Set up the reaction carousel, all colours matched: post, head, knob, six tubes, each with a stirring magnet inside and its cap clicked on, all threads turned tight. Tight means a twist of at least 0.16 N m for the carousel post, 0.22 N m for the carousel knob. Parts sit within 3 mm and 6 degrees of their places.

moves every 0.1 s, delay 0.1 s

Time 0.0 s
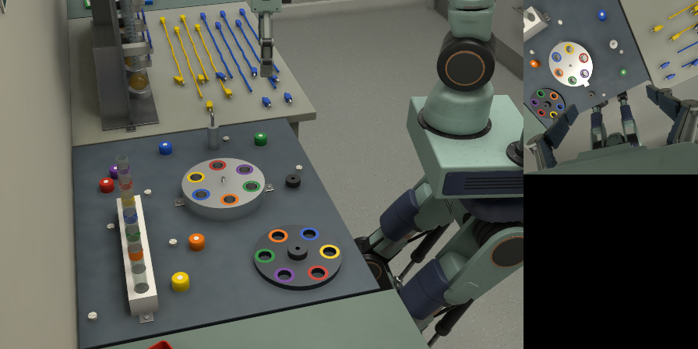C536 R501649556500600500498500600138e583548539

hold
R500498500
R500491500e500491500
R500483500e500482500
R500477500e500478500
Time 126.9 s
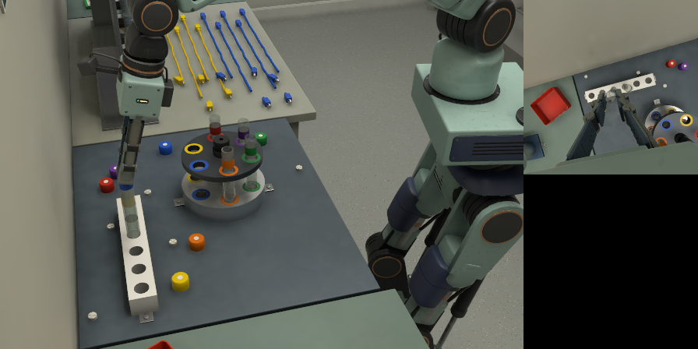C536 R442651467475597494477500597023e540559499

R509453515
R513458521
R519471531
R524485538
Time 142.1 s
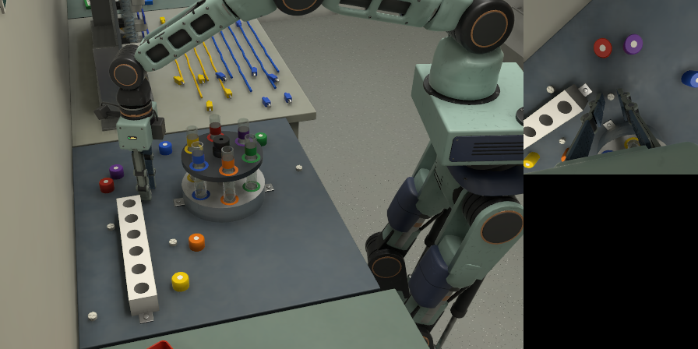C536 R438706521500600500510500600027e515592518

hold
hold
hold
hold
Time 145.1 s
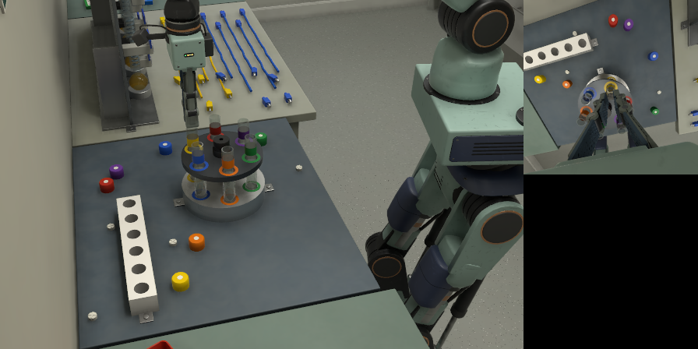C536 R464664524500600500476500597013e541550521

R500504500
hold
hold
hold
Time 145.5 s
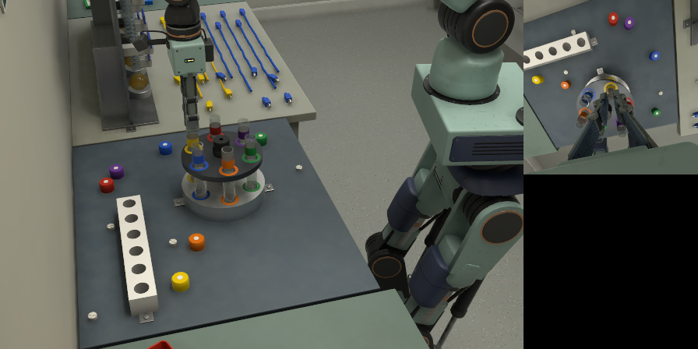C536 R464666524500600500476500597013e540551521

R500500500500500500510
R500500500500500500506
hold
hold
hold
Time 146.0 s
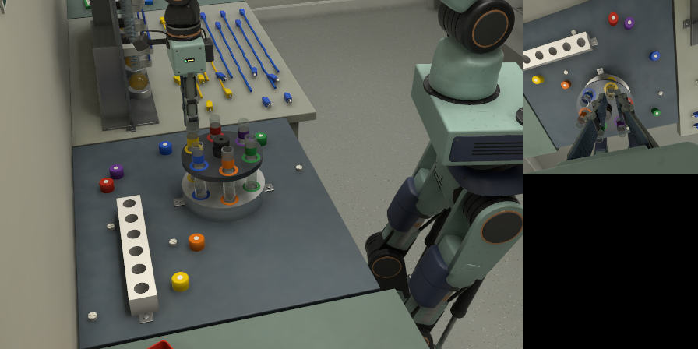C536 R464666524500600500476500597019e540551521

hold
hold
hold
R499494499500500500510
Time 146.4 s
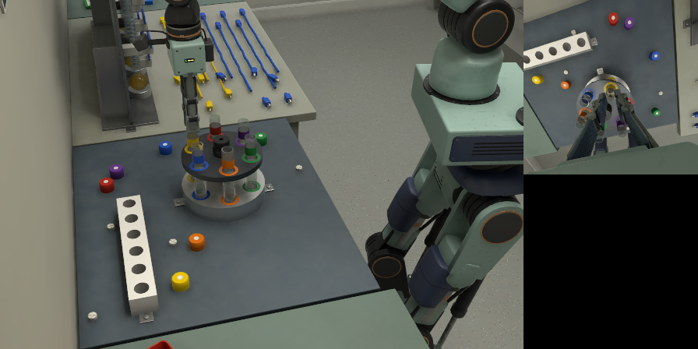C536 R464666524500600500476500597019e540551521

R499488495
R497486482
R494490468
R491499456
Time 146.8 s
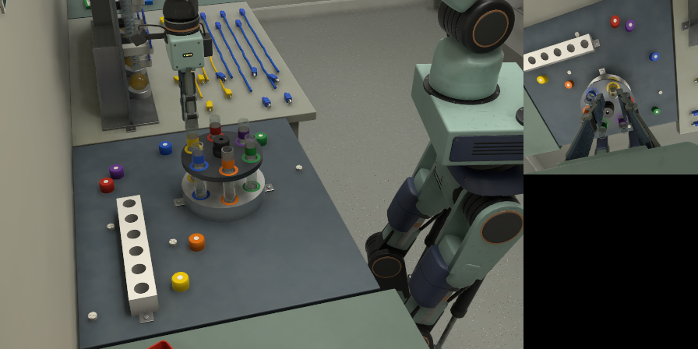C536 R463662521500600500476500597029e541550520

R491509453e493515475
R491516452e490519474
R491522454
R492529459
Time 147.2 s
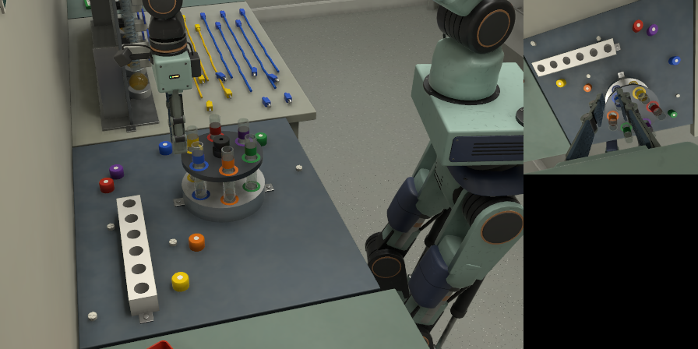C536 R459664501500600500476500597029e538556510

R493536466
R494543472
R495547479
R497545488
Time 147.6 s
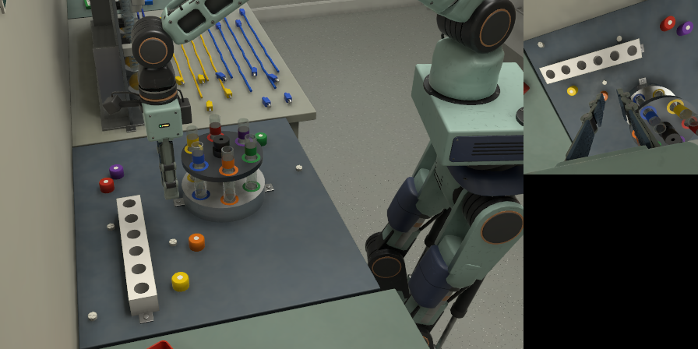C536 R456680485501600500476500597029e532568502

R499542493
R499529497500500501500
R500517500
R500508500
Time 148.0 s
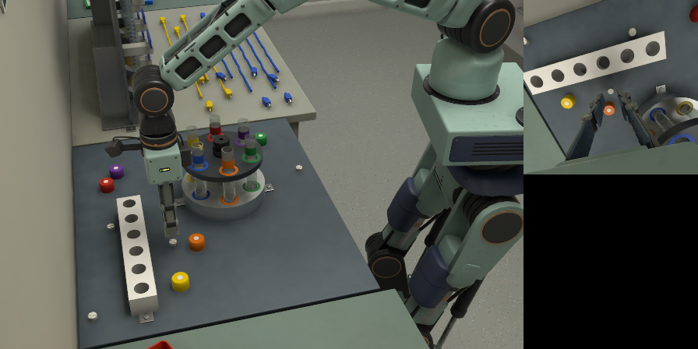C536 R455697481500600500476500597029e527578498

R500503500
R500501500
hold
hold
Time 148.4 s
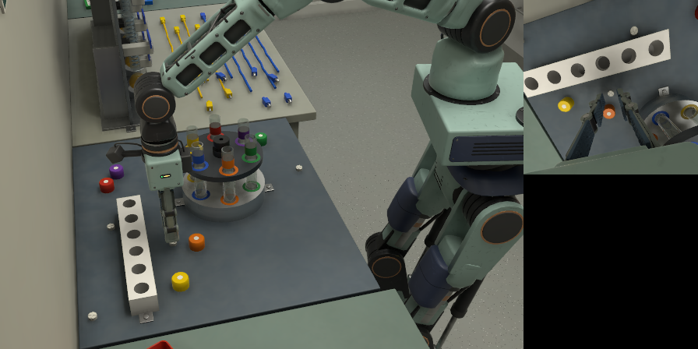C536 R455699481500600500476500597029e526579498

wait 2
R501507500
R502513500
R501515500
R500513500
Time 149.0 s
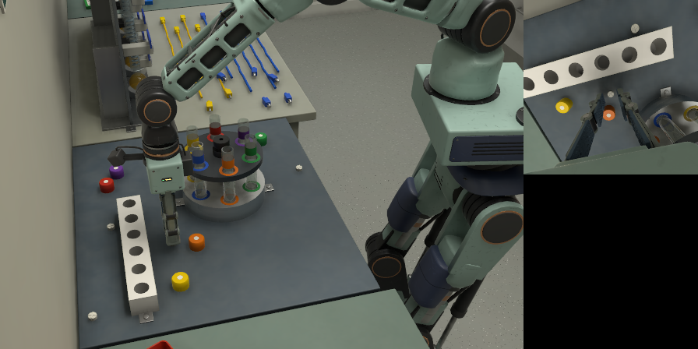C536 R456702481500600500476500597029e526581498

R500508500
hold
hold
R500500500500500500470
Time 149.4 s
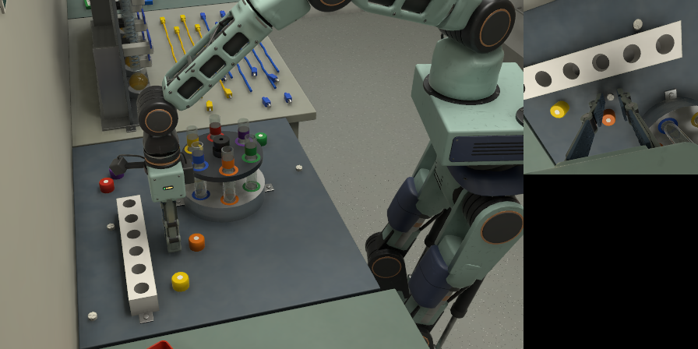C536 R455706481500600500476500597029e525583498

R500500500
hold
hold
hold
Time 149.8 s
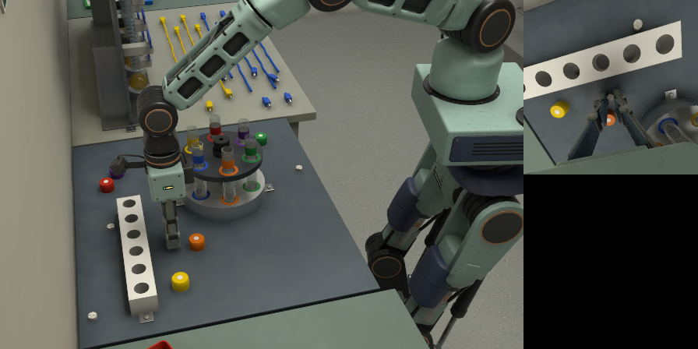C536 R456706481500600500476500597013e525583498

hold
hold
hold
R500494500
R500487500
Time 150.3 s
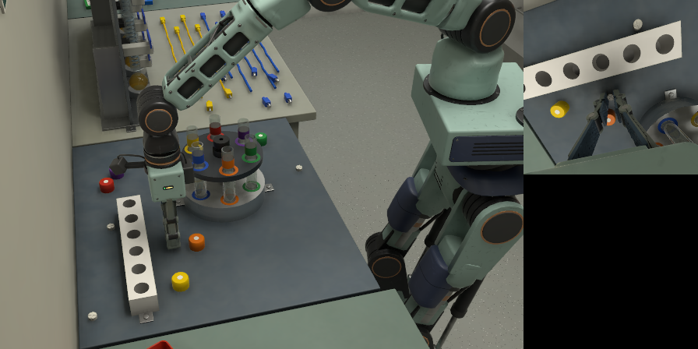C536 R456705481500600500476500597013e525583498

R501475501
R503465502
R506457505
R509454508
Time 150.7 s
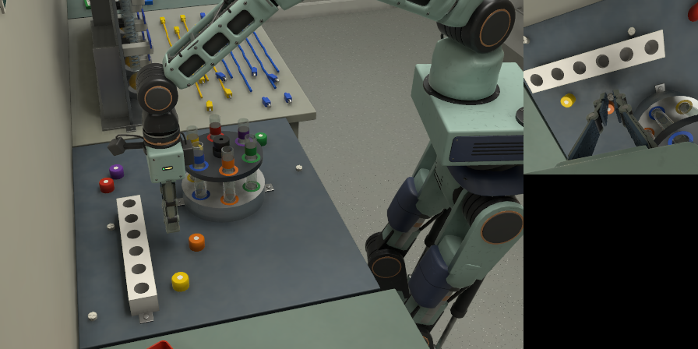C536 R456693482499600500476500597013e528576499

R513455511
R517456515
R522462519e524467510
R526466523e527467511
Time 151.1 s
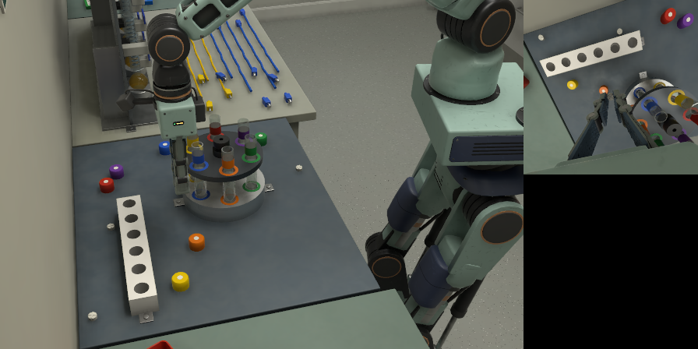C536 R463674487499600500476500597013e536561503

R529472525
R531477528
R531483527
R527491523
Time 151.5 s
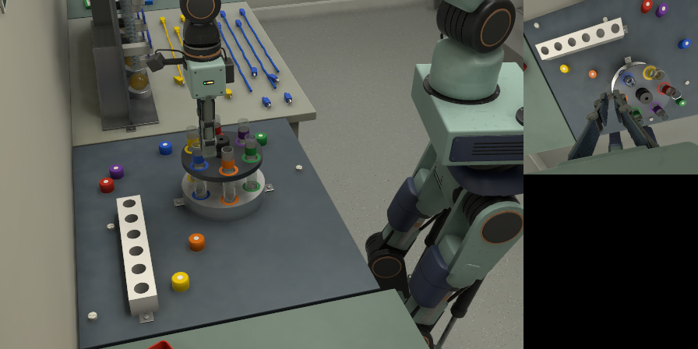C536 R476662499499600500476500597013e549546509

R517500515
R508505508
R502505503
R501504501
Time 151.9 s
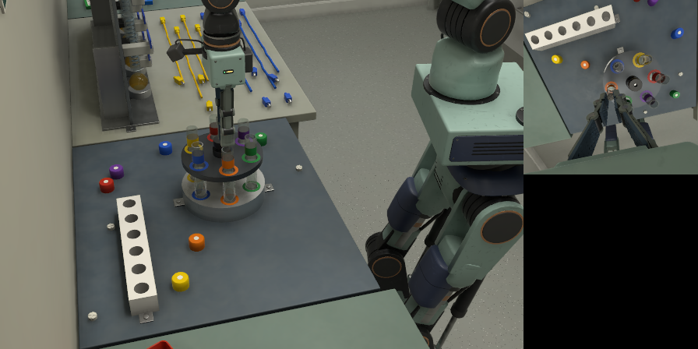C536 R482661504500600500476500597013e555541513

hold
hold
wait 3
R500503500
R500506500
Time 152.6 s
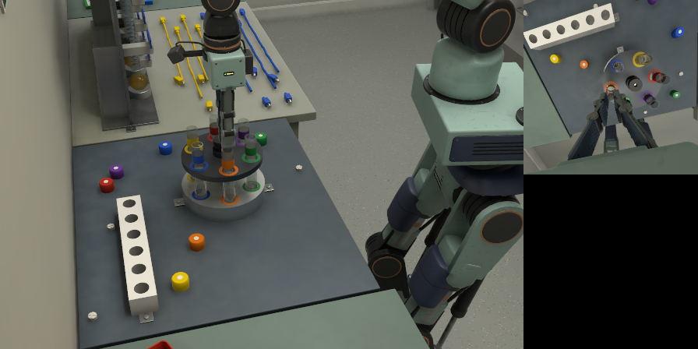C536 R482662504500600500476500597013e555542513

R500507500
R500506500
R500504500
hold
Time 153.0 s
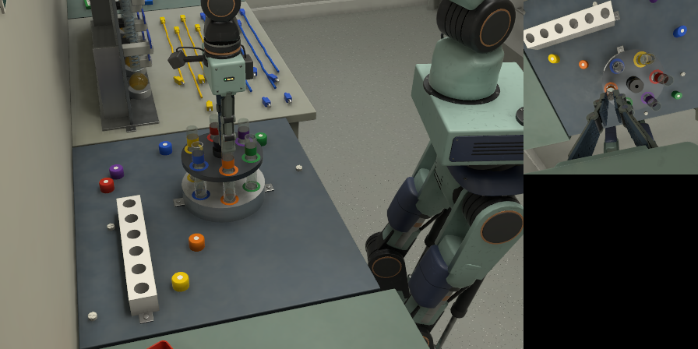C536 R482665504500600500476500597013e553542513

hold
hold
R500500500500500500510
R500500500500500500506
hold
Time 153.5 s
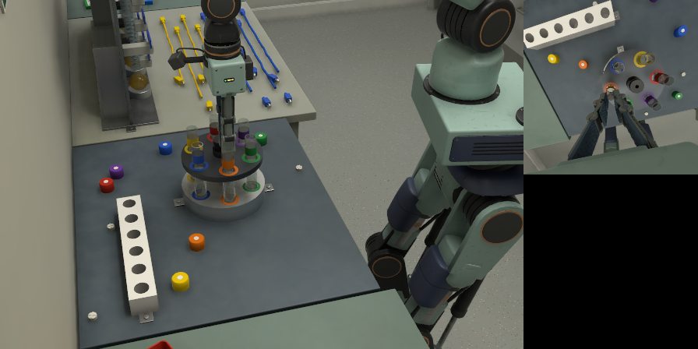C536 R482665504500600500476500597017e553543513

hold
hold
hold
hold
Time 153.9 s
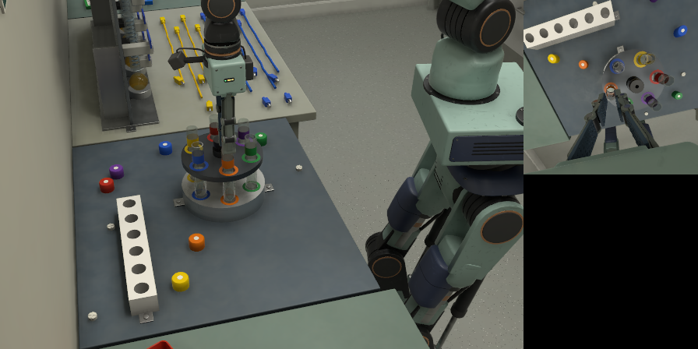C536 R482665504500600500476500597019e553542513

R502495502500500500511
R505490505
R514488514
R524490525
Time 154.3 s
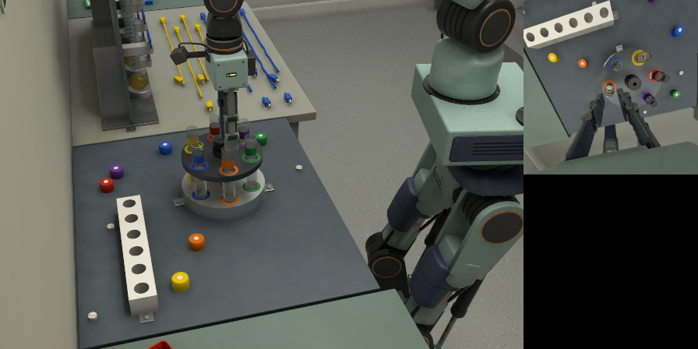C536 R484662506500600500476500597030e555541514

R532495532
R536500535
R536505536
R535509536
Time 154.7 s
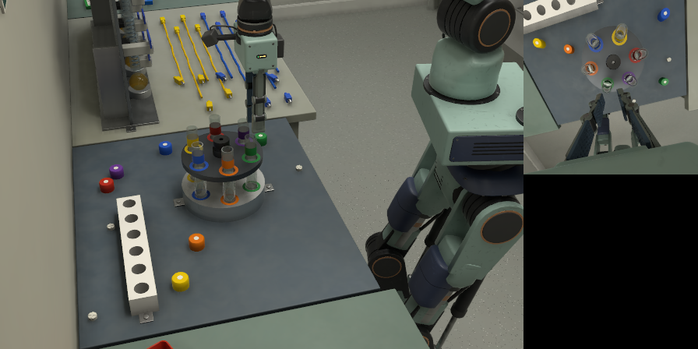C536 R498661520499600500476500597030e565535521

R534515535
R532521532
R528530527
R523537522
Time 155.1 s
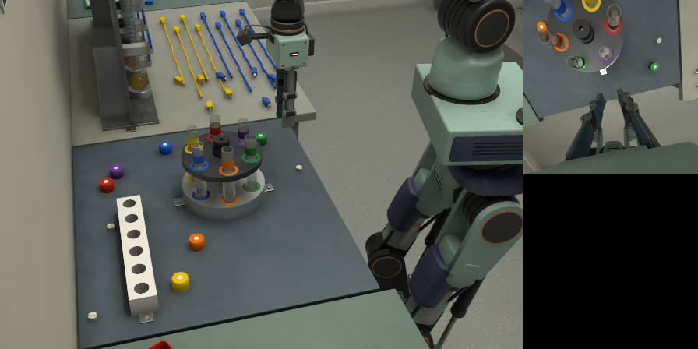C536 R513668534499600500476500597030e571532527

R518544518
R512546513
R507545508
R504540505
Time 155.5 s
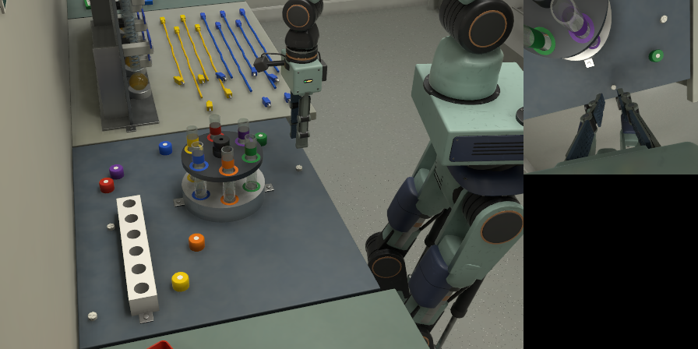C536 R520688541500600500476500597030e558537530

R502528502
R501516500
R500508500
hold
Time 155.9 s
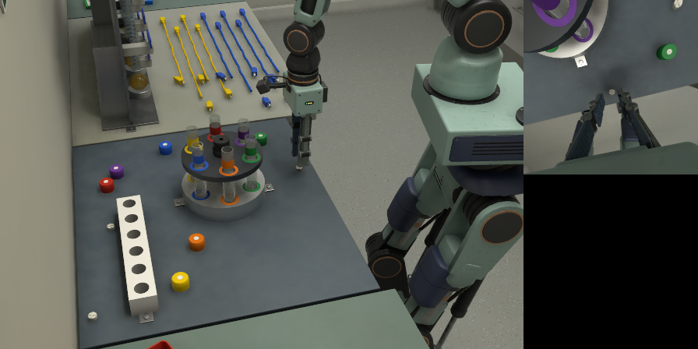C536 R521699542500600500476500597030e546544533

R500501500
hold
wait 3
R500506501
R500511502
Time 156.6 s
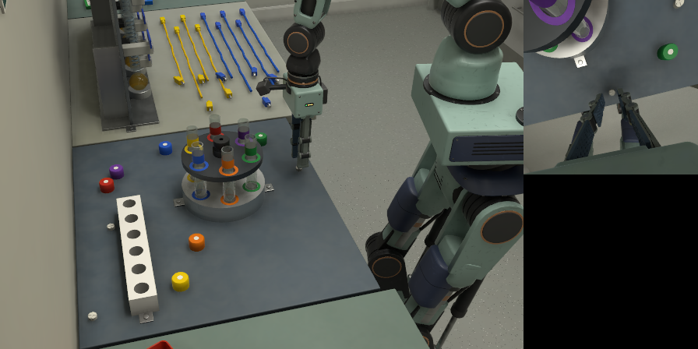C536 R521699542500600500476500597030e545545534

R499513502
R499513500
R499508500
hold
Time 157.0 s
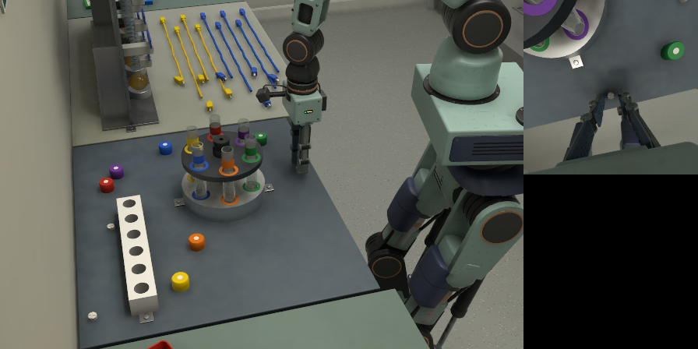C536 R520705543500600500476500597030e541549536

hold
R500499500500500500470
hold
R500500500
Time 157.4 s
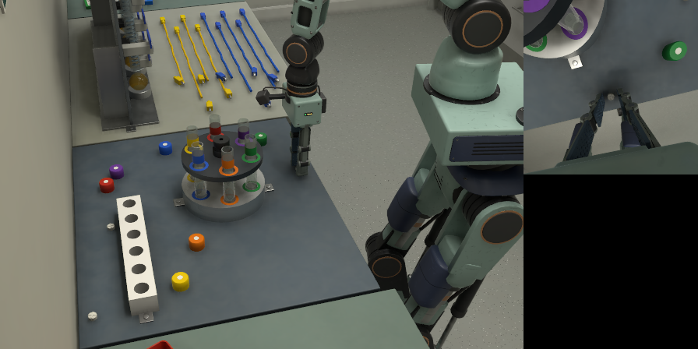C536 R520705543500600500476500597030e540549536

hold
hold
hold
hold
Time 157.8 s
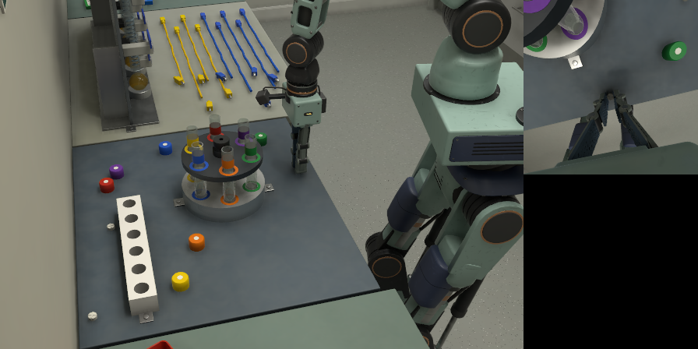C536 R520705543500600500476500597013e540549536

hold
R500493500
R500484500
R498471499
R495459498
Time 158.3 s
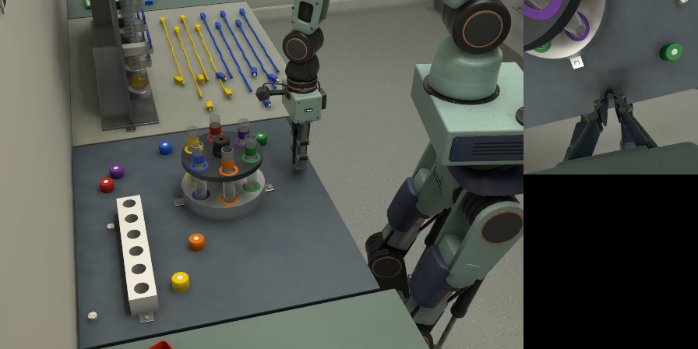C536 R520702543500600500476500597013e543547535

R491451496
R485450493e540479484
R477452491e531485487
R471455488
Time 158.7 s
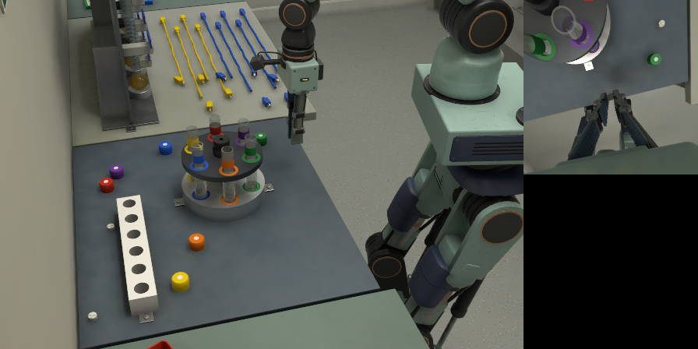C536 R516682541500600500476500597013e560536529

R465463486
R460468484
R460475484
R463482486
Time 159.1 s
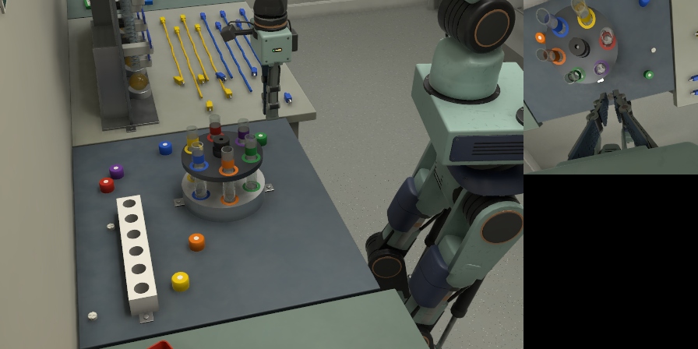C536 R501664535500600500476500597013e565534526

R475494490
R487504494
R495506498
R498503499
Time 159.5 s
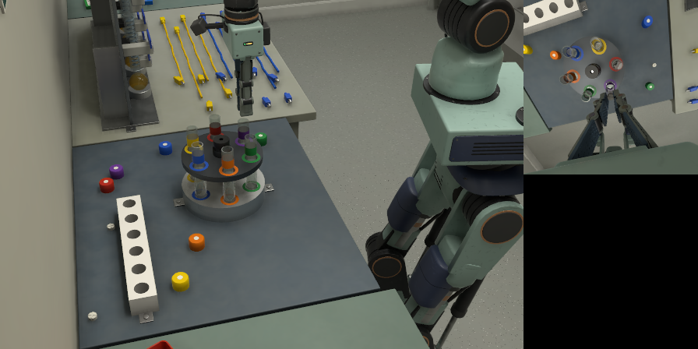C536 R490661531501600501476500597013e559537523

hold
R500500500
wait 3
R500503500
R500507501
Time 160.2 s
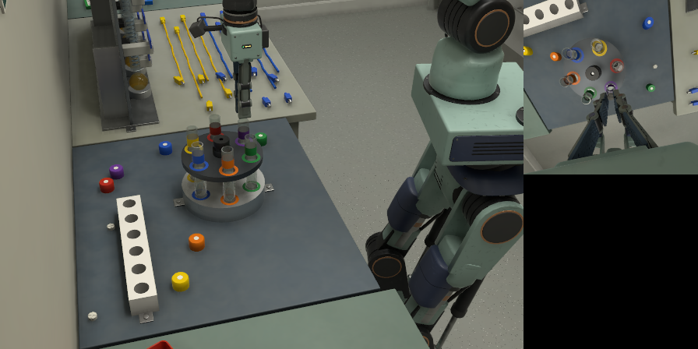C536 R490662530500600500476500597013e559537523

R500508501
R500507500
R500504500
hold
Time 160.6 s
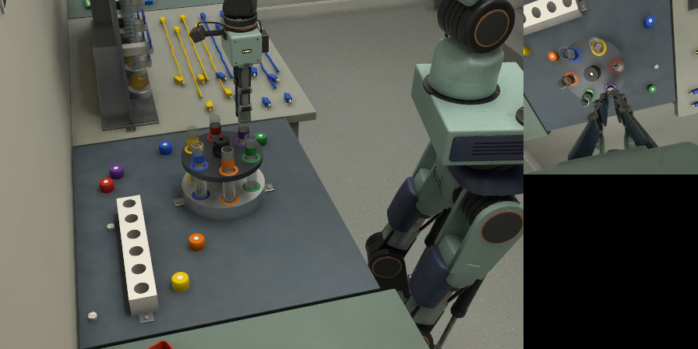C536 R490665531500600500476500597013e557538523

R500500500
hold
R500500500500500500510
R500500500500500500506
hold
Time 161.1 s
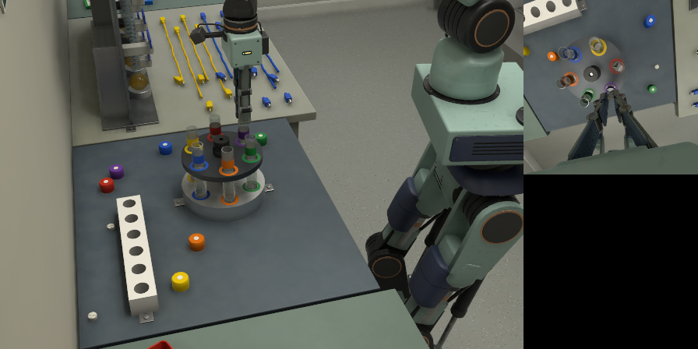C536 R490665531500600500476500597016e557538523

hold
hold
hold
hold
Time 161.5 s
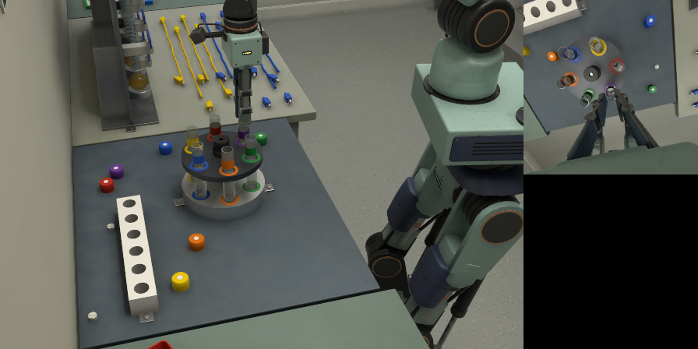C536 R490665531500600500476500597019e557538523

hold
hold
hold
hold
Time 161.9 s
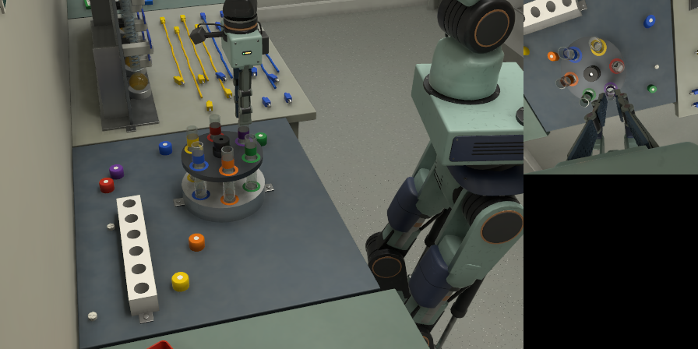C536 R490665531500600500476500597019e557538523

hold
R499495502500500500510
R499490505
R496490516
R492495528
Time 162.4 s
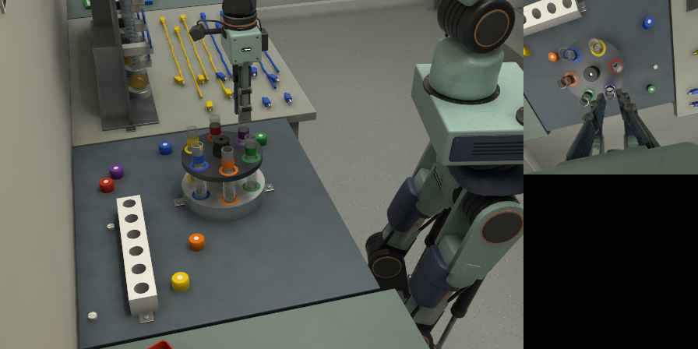C536 R489663531500600500476500597029e558537523

R489505537
R487515543
R487522544
R488525542
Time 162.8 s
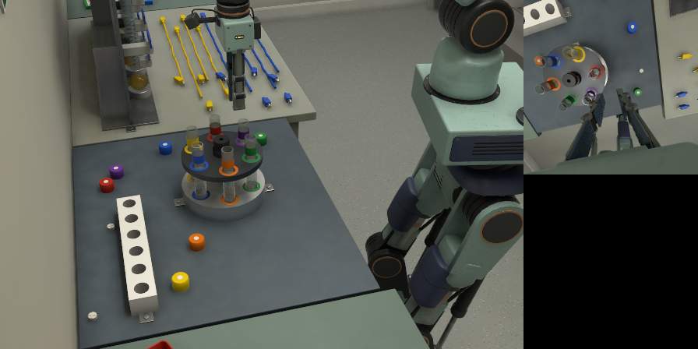C536 R485665547500600500476500597029e552540529

R489528539
R490532536
R491537531
R493540525e475525514
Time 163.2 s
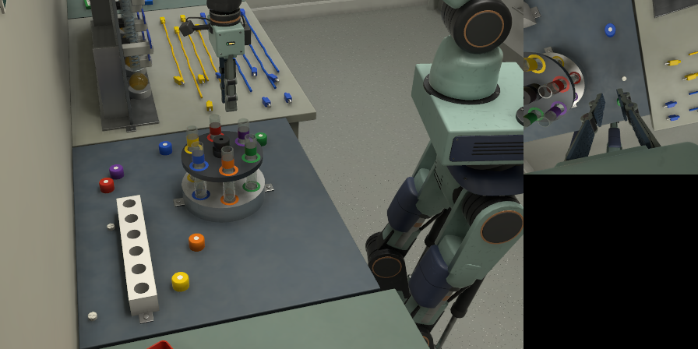C536 R481677564501600500476500597029e541549537

R495541517e478525511
R497539511e481523509
R498527505
R499515501
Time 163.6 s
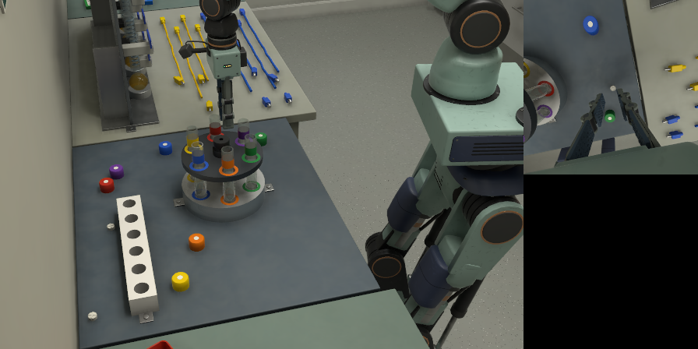C536 R478695572501600500476500597029e530560543

R500507500
R500504500
hold
hold
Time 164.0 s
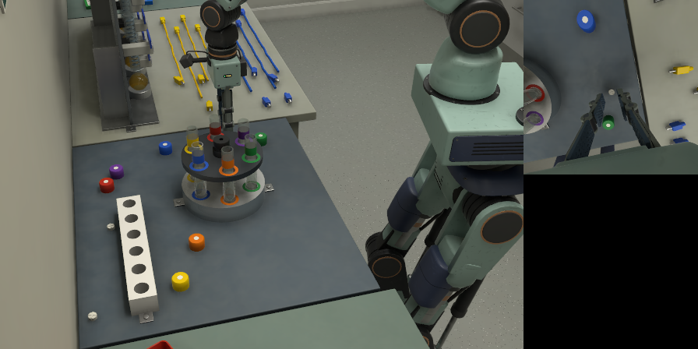C536 R478699573500600500476500597029e529563544

hold
hold
hold
R499505501
R499511501
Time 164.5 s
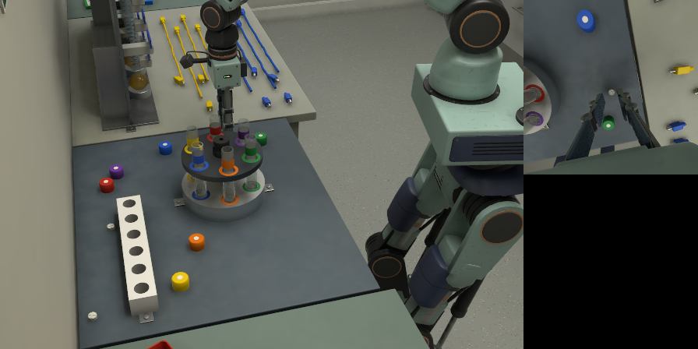C536 R478700573500600500476500597029e529563544

R499514501
R499512500
R500508500
hold
